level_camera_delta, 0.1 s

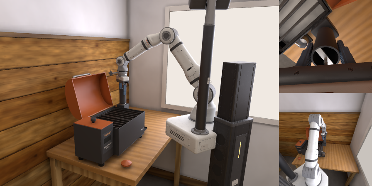R -116 344 1443, 1 100 0, -51 0 86, 50. Base. Camera 631, 0 23 97, 100 -2 0

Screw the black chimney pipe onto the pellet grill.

R504501501501562501490
